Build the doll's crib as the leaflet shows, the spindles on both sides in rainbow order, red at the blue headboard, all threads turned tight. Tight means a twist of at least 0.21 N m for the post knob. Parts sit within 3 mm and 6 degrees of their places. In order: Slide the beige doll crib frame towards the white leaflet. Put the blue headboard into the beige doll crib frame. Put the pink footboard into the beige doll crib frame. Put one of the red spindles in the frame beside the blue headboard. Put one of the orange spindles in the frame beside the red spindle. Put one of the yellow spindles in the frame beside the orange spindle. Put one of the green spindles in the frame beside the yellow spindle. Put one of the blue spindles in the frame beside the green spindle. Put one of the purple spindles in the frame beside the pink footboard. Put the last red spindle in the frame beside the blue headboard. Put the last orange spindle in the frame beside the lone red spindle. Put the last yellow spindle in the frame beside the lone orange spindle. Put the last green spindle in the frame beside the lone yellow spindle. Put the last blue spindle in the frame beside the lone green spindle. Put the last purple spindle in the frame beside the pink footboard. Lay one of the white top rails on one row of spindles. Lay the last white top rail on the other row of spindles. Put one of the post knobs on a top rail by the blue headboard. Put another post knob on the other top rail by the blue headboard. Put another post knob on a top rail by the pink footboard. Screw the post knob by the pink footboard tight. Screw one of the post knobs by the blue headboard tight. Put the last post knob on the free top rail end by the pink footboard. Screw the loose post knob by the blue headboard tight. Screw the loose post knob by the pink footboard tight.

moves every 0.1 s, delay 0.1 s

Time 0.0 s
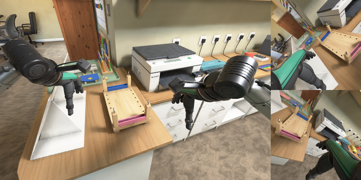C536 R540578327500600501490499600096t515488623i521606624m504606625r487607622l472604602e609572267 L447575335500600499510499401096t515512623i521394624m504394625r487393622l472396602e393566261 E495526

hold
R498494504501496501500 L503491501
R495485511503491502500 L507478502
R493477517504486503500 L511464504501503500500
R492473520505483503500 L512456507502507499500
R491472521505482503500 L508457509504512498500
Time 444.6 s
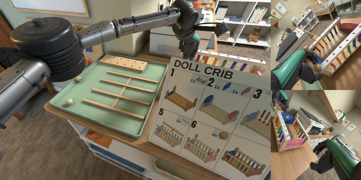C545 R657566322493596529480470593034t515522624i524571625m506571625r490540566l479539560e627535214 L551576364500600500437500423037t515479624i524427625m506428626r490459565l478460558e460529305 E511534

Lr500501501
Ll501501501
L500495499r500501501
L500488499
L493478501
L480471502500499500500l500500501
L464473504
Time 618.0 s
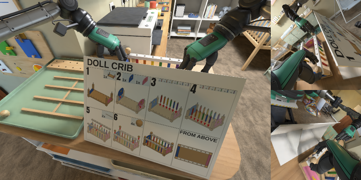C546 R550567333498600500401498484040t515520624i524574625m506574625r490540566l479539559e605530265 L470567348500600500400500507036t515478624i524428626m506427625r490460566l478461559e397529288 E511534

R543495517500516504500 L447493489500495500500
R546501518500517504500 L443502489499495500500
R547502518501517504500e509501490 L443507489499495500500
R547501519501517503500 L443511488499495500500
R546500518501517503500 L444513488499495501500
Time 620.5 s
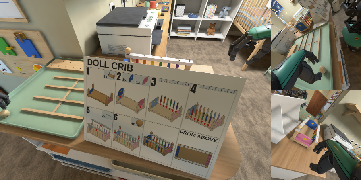C546 R595567352486599506410485540040t515520624i524574625m506574625r490540566l479539560e607533263 L356600325500600499405500470036t515478624i524428625m506427625r490460566l478461559e375537254 E511534

hold
hold
L500507500
L499514499
L499517499
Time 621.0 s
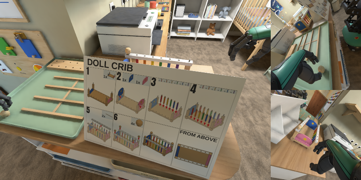C546 R595567352486599506410485540040t515520624i524574625m506574625r490540566l479539560e607533263 L356603325500600500405500470036t515478624i524428626m506427625r490460566l478461559e375537255 E511534

L499515499
L500512500
L500510500
L501506500
L500503500
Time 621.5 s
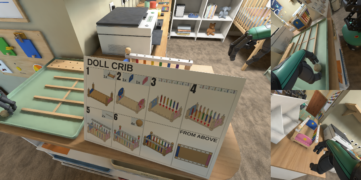C546 R595567352486599506410485540040t515520624i524574625m506574625r490540566l479539560e607533263 L356609325501600500405500470036t515478624i524428625m506427625r490460566l478461559e376539256 E511534

hold
hold
L500500499
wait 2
L500500500
hold
L500499500t500496500i500505500m500505500
L500498500
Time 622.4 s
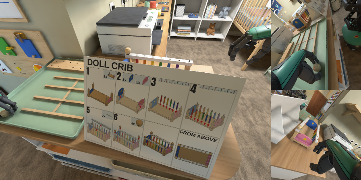C546 R595567352486599506410485540040t515520624i524574625m506574625r490540566l479539560e607533263 L356610325501600500405500470034t515477624i524429626m506428625r490460566l478461559e376539256 E511534

L500497500t500496500i500506500m500505500
Lt500497500i500504500m500505500
L500499500t500497500
Lt500499500m499500500
Lt500496499i500503499m500501499r500500499
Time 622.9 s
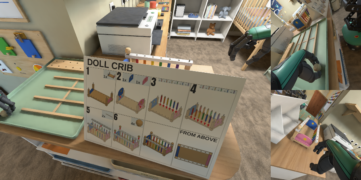C546 R595567352486599506410485540040t515520624i524574625m506574625r490540566l479539560e607533263 L356609325500600500405500470024t515474624i524435626m506435625r490460566l478461559e376539256 E511534

Lt500492498i499505498m500503498r500500497l500500498
Ll501500497
Lt501494499m500503500r500500497
Li500503500r500500497l501499498
L500498500r500500497l500500498
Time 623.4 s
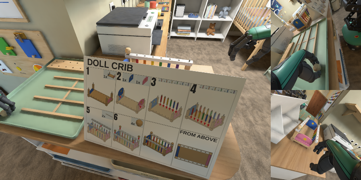C546 R595567352486599506410485540040t515520624i524574625m506574625r490540566l479539560e607533263 L356609325501600500405500470022t515473624i523436625m506435625r490460562l479460557e376539256 E511534

L500491500r500500497l500500498
L500482500
L502466500r500499498l500499498
L508454502500499500500
L522454504500498499500
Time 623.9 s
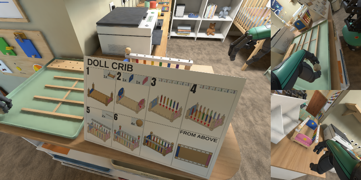C546 R595567352486599505410485540040t515520624i524574625m506574625r490540566l479539560e607533263 L357600325500600500405500470022t515473624i524436626m506435625r490459559l479460553e375536252 E511534

L537462508500497499500t501493499i499504499r499499499l500499499
L548471510500496499500t501494499
L552475511500495500500r500499499
L553478511500495499500
L553478511501495499500
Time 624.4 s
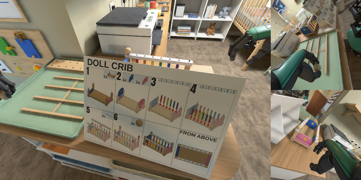C546 R595567352486599505410485540040t515520624i524574625m506574625r490540566l479539560e607533263 L377583329499600499407499464022t515473624i524436626m506435625r490458557l478458552e373533244 E511534

L553478511501495499500t501495499i500503499
L554478511500496499500
L554478511500496499500t500495499
L554478511500496499500t500496499i499502500m500502499r500500501l501501501
L553478511501495499500
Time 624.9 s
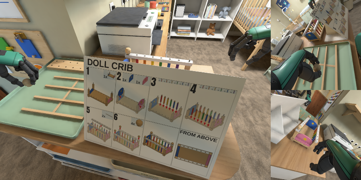C546 R595567352486599505410485540040t515520624i524574625m506574625r490540566l479539560e607533263 L403572335500600500410499456022t516473624i524436625m506435625r490458557l478458552e373533246 E511534

L553478510500495499500r500500501
L554478510500496499500i500502499r500500501
L554478510500496499500
L554478511501496499500
L553478511500495499500t500494499e511498532
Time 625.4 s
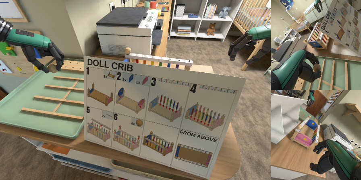C546 R595567352486599506410485540040t515520624i524574625m506574625r490540566l479539560e607533263 L430562340500600499414500449022t516473624i524436625m506435625r490458559l479459553e376534258 E511534

L554478510500495499500i499503500m500503499r499500499e514495532
L554478510500495499500t500493498i499504499
L555481510500496500500m500504499l500500499
L555484510500496500500t500494499i500504499
L556490511501496500500
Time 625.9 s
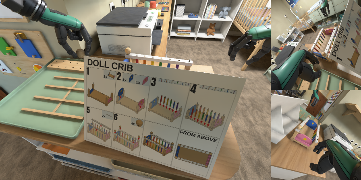C546 R595567352486599506410485540040t515520624i524574625m506574625r490540566l479539560e607533263 L460551346500600499419499442022t515473624i524437625m506435625r490458558l478459553e386531277 E511534

L556495511501495499500t500492498
L557502510500495499500r500499499e531493531
L557506510500495499500l500499499
L557509511501495500500
L556510511501495500500t501493499
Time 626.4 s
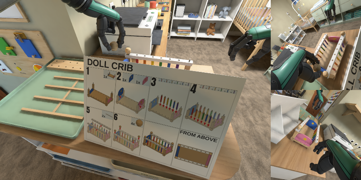C546 R595567352486599506410485540040t515520624i524574625m506574625r490540566l479539560e607533263 L485551351501600499423500436021t515472624i524437626m507435625r490458557l478459552e403529293 E511534

L556511510501495500500
L556511510500496500500e543496521
L556510511500496500500e547494519
L556510511501495500500t500494498i499503499l501500501e549495516
L556511511501495499500t500495499r500500501l501501501e550499513
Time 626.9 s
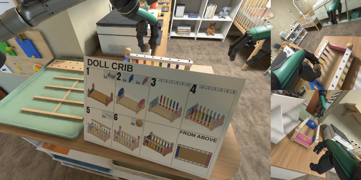C546 R595567352486599506410485540040t515520624i524574625m506574625r490540566l479539560e607533263 L514557357500600499429499430022t516473624i524437626m507435625r490458557l478458552e426527303 E511534

L556510511501495499500t500496499i500502500m500503499r500501502l501501502e552499509
L555510511501495500500t501493499e555499505
L555510511501495500500i500503499m499504498e558500501
L553510510501495500500i499503499r500500499l500500499e559501496
L550511510501495500500t500495499m500503499e559502491
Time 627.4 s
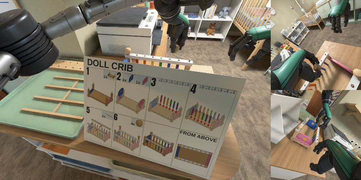C546 R595567351486599505410485540040t515520624i524574625m506574625r490540566l479539560e607533263 L544562363500600499436499423022t516473624i524437626m506436625r490458559l479459553e455526305 E511534

L539514508t500496499i499502500r500500501l501500500
L526519506501498499500m500502500l501500501
L511518504m500502499l500500502
L502514502t500496499i500501499r500500501
L499507501t500497499r500500501
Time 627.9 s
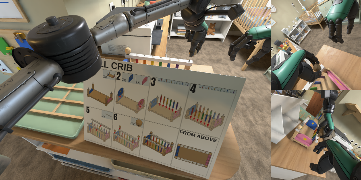C546 R595567352486599506410485540040t515520624i524574625m506574625r490540566l479539560e607533263 L557569365500600499438500421022t516473624i524437626m506435625r490458560l478460554e469529302 E511534

L499503500r500501502l501501501
L500501500t500495499i500502499
Lt500493498i500503499m500503499r500500499l501500500
Lt500492498r500499498l500499498
Li499503500r500499497
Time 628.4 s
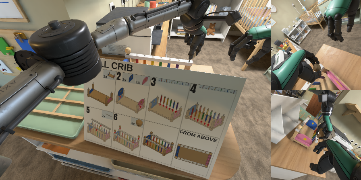C546 R595567352486599506410485540040t515520624i524574625m506574625r490540566l479539560e607533263 L557571366501600500438500421022t516473624i524437625m506435625r490459560l479460555e469530302 E511534

Lt500493499m500504499l500499498
hold
hold
hold
Lt500495499m500503499
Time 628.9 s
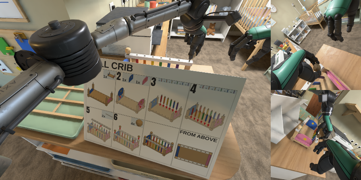C546 R595567352486599506410485540040t515520624i524574625m506574625r490540566l479539560e607533263 L557571366501600500438500421022t516473624i524437626m506435625r490458559l478459553e469530302 E511534

L499500499t500496499i500502499
Lr500500501l500501501
hold
L500499500m500502499l501501501
Lt500494499m500503499l501500501
Lt500493499i499503500l500499500
L501500502r500500499
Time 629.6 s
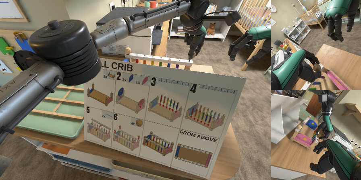C546 R595567352486599506410485540040t515520624i524574625m506574625r490540566l479539560e607533263 L556571366501600500438500421022t516473624i524437626m506435625r490458560l479460554e469530303 E511534

L502501506l500500499
L503502508t500495499i500502499
L502503507t500496499m500503499l501500500
L501502504r500500501l501500501
L500501502t500497499m500502499r500500502
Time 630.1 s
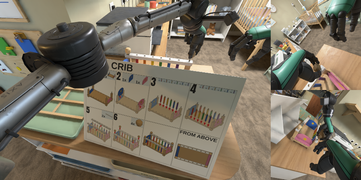C546 R595567352486599505410485540040t515520624i524574625m506574625r490540566l479539560e607533263 L557572369501600499438500421022t515473625i524437626m506435625r490458559l479459554e473531301 E511534

Lt500496499l500501502
Lt500495499
Lm500503499
Lt500494499r500500499l500499499
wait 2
L500501500
L500503500
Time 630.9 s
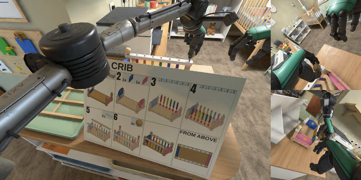C546 R595567352486599506410485540040t515520624i524574625m506574625r490540566l479539560e607533263 L557572369501600500438500421022t515473624i524437625m506435625r490458560l478459554e473531301 E511534

L500504500
L500503500
L500503500
L500503499t501495499
L500503499
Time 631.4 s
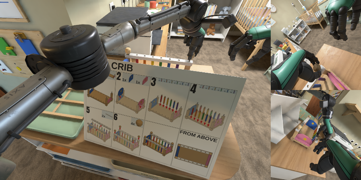C546 R595567352486599506410485540040t515520624i524574625m506574625r490540566l479539560e607533263 L558574369501600500438500421022t515473624i524437625m506435625r490458560l478459554e473532301 E511534

hold
L500502500t500495499
hold
hold
hold
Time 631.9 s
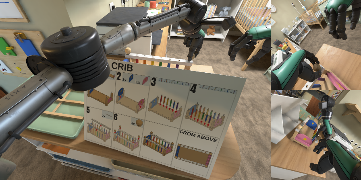C546 R595567352486599506410485540040t515520624i524574625m506574625r490540566l479539560e607533263 L558575369501600500438500421022t516473624i524437625m506435625r490458560l478459554e473532301 E511534

L499502500
Lt500494498
L499502500t500493498i499503499
L500501500t500495499i499502500
Lt500493499i499503500m500504499r500500499l500500499
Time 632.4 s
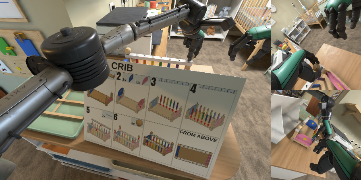C546 R595567352486599506410485540040t515520624i524574625m506574625r490540566l479539560e607533263 L558575369501600500438500421021t516472624i524437625m506435625r490458560l478459554e473532301 E511534

Lr500499498
Li500503499l500500499
Lt500495499m500503499
Lt500496499i500502499r500501501l501500500
Rt500503500i500499500m500498500 Lt500498500i500501500m500501500
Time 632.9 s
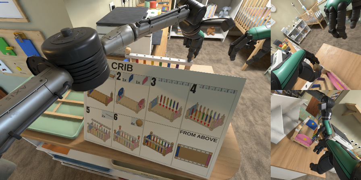C546 R595567352486599506410485540040t515520624i524574625m506574625r490540566l479539560e607533263 L558575369501600500438500421021t516472624i524437626m506435625r490458558l478459553e473533301 E511534

Rt500507499i499497500m500496499r500500498l500500499 Lt500499500i499500500m500501500r500499500l499500500
Rt500502500i500499500m500499500r499500500l500499500 Lt500501500i500499500m500499500r500499499l499500500
Rt500498500 Lt500501500i500498500m500498500
Rr500500501l500500501 Lt500502500i500497500m500497500
Lt500503500i500497500m500497500
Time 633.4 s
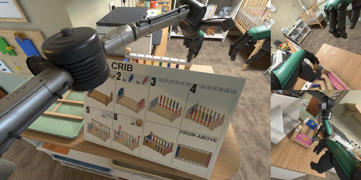C546 R595567352486599506410485540036t515521624i524573625m506572625r490540566l479539560e607533263 L558575369501600500438500421026t516474625i524434626m507433626r490458558l478459553e473533301 E511534

Lt500506500i500492500m500494500r500501503l501501502
Lt500504500r500502503l501501504
Lr500501502l501501504
Lr500500502l501500504
Lr500500502l500500502
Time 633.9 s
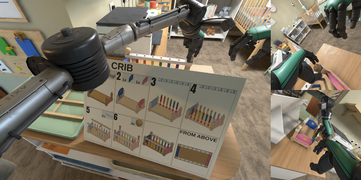C546 R595567352486599506410485540037t515521624i524573625m506573625r490540566l479539560e607533263 L558575369501600500438500421038t516479625i524427626m507427626r490459561l478461557e473533301 E511534

Lt499500500i500501500l500500502
Lr499500502
hold
Lr500500502
hold
L500496499
L500489499r500501501
L500484500
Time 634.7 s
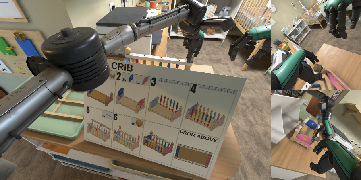C546 R595567352486599505410485540037t515521624i524573625m506573625r490540566l479539560e607533263 L558575369501600500438500421037t515479625i524427626m507427626r490459565l478461560e473532301 E511534

L500482500
L491482502
L475482507
L459487513e462493512
L450493516
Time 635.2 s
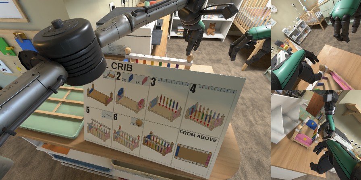C546 R595567352486599506410485540037t515521624i524573625m506573625r490540566l479539560e607533263 L549566372501600500438501421037t515479625i524427626m507427626r490460566l478461560e465528304 E511534

R493499502500501499500 L446498516
R484499506499502499500 L446501516
R472499512499503497500 L446501516
R461499518498504496500 L446501517e462502501
R454499521498505495500 L445501517
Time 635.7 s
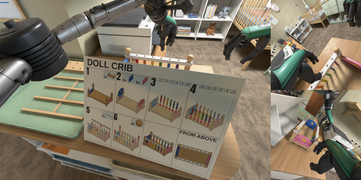C546 R588567355489599505410488543037t515521624i524573625m506573625r490540566l479539560e605532265 L525566379501600500438501421037t515479625i524427626m507427626r490460566l478461560e443530306 E511534

R452499521498505495500 L445500516
R454499520498505496500 L447501515
R457499519498505496500e477492516 L449500515500499501500
R463499517498504496500e476491515 L455500514
R470499514499503497500 L462500511
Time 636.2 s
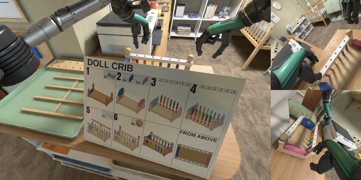C546 R565566365497600501414497551037t515521624i524573625m506573625r490540566l479539560e593529274 L499566387501600500439500421037t515479625i524427626m507427626r490460566l478461560e429532305 E511534

R478499510500503498500 L472500508
R486499506500502499500 L482499505e493498498
R492499503500501499500 L490500503e497497499
L496499501
L499500500
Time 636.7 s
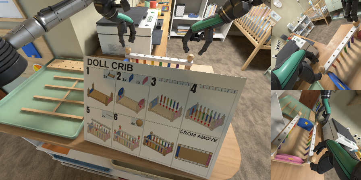C546 R557566369500600500416500554037t515521624i524573625m506573625r490540566l479539560e588528277 L488566390500600500439500421037t515479625i524427626m507427626r490460566l478461560e425532304 E511534

R500500500
hold
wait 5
R500499499
hold
hold
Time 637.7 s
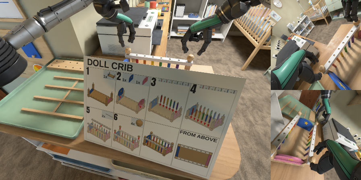C546 R557566369500600500416500554037t515521624i524573625m506573625r490540566l479539560e588528277 L488566390500600500439500421037t515479625i524427626m507427626r490460566l478461560e425532304 E511534

hold
R500501502 L500501499500493500500
R501503503 L501503499500485500500
R501506503 L501506499500481500500
R502508503 L501508499500481499500
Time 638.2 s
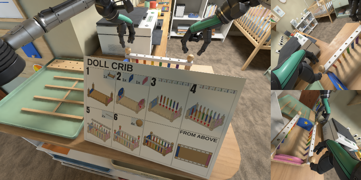C546 R557567370500600500416500554037t515521624i524573625m506573625r490540566l479539560e587529277 L488567390500600500453500412037t515479625i524427626m507427626r490460566l478461560e424532303 E511534

R501509503 L501510499500481500500
R501510502 L501511499500481500500
R500509500 L501511500500481500500
R500509500 L500510500500481500500e507497502
R500506500 L500507499500480500500
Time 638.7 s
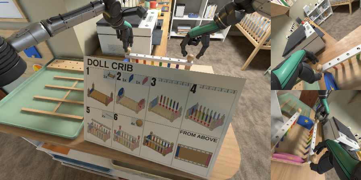C546 R557573371500600500416500554037t515521624i524573625m506573625r490540566l479539560e586531278 L488574390501600500488500401037t515479625i524427626m507427626r490460566l478461560e426532304 E511534

R500504500 L501504499500479500500
R500502499 L501502499499470500500
L501501500499459500500
L501500499499452500500e544493505
L501500499500452500500
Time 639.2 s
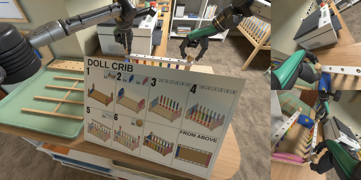C546 R557574371500600500416500554037t515521624i524573625m506573625r490540566l479539560e586532278 L488575390501600499542499409037t515479625i524427626m507427626r490460566l478461560e438530306 E511534

L500499499500458500500
L500499499499464500500
L499500499499469501500
L500500498500480501500
L500500498500491501500
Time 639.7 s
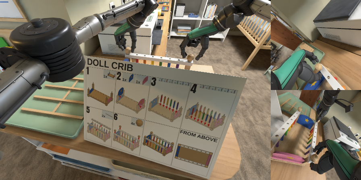C546 R557573370500600500416500554037t515521624i524573625m506573625r490540566l479539560e586531278 L488574390501600500585499448037t515479625i524428626m507427626r490460566l478461560e464530304 E511534

hold
hold
hold
hold
R501500500t500502500i500498500m500498500 L501499500t500498500i500502500m500502500
Rt500503500i500499500l500500499 L501499501
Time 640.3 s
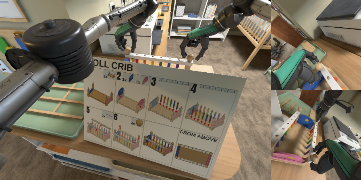C546 R557573370500600500416500554037t515521624i524573625m506573625r490540566l479539560e586531278 L488574390500600500586500449037t515479625i524428626m507427626r490460566l478461560e466530304 E511534

Rt501509499i499496500m500496499r500500498l500500498
Rt500501500i500499500m500499500r499500500l501500500 L501499501
Rm500501500r500500501l500500501 L500500501
Rr500500501l500500501 L500500501
L500500501
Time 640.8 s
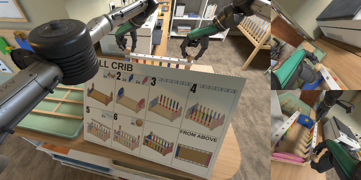C546 R557573371500600500416500554031t515524624i524570625m506570625r490540566l479539560e586531278 L488574390500600500586500449034t515477625i524429626m507429626r490460566l478461560e468530303 E511534

Rt500499500 L501499501
hold
hold
hold
R500499500500501500500t500502500i500498500m500498500 Lt500497500i500505500m500504500
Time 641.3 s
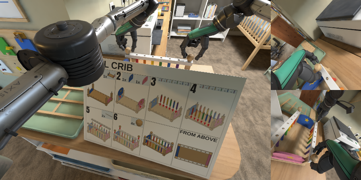C546 R557573371500600500416500554033t515523624i524570625m506571625r490540566l478539560e586531278 L489574391500600500586500449033t515477625i524430626m507429626r490460566l478461560e471530302 E511534

Rt500504500i500496500m500495500 L500500500500501500500t500495500i500507500m500506500
R500500500500502500500t500504500i500496500 L500500500500502500500t500495500m500506500
R500500500500502500500t500504500i500496500m500495500 L500500500500502500500t500498499i499502499m500501499
R500500500500502500500t500499500i499500500m501500500 L500500500500502500500t500496498i499503498m500502498r500500499l501500499
R500499499500503500500t500503499i499499499m500498499r500500499l500500499 L501499500500503500500t501493498i499505498m500503498r500500497l501500497
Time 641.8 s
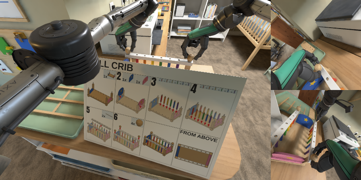C546 R558573371500600500417500556024t515527624i524566625m506566625r490540566l478539560e587531277 L489574391500600500585500447023t515472624i524435625m506433625r490460566l479461559e468530303 E511534

R500499499500511500500t501508498i499497499m500496498r500500497l501500497 L501499500500511500500t501491498i499506499m500504499
R500499499500520500500t501510498i500495499m500495498 L500499500500520499500m500504499r500500497l501500497
R500500499500525500500r500500497l501501497e522490485 L500499499500526499500t501492498m500506498r500500497
R499500499500528500500t501509498i500495499m500495499r500500497 L500499499500528500500r500500497l500500498
R500500500500535499500m499494499r500500497l500500498 L500499499500535500500t500491498i499505498r500500497l500500498
